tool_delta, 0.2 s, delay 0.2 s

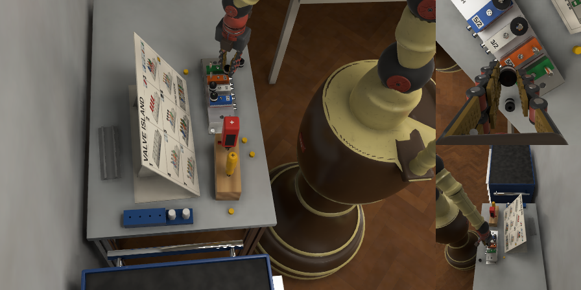R 112 1153 880, 0 100 0, -89 0 46, 22. Base. Camera 1280, 6 89 46, 100 -7 0

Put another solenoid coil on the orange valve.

R528537477500501439494
